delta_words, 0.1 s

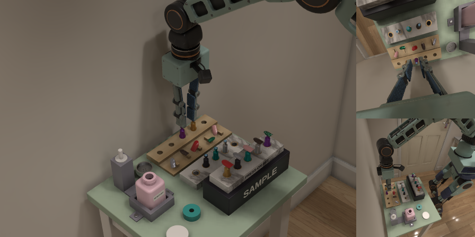R -15 894 1112, -2 100 2, -71 0 -71, 24. Base. Camera 990, -2 63 78, 100 4 0

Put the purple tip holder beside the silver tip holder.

R left 10 down 14 away 10 tipaway 0 B500500500
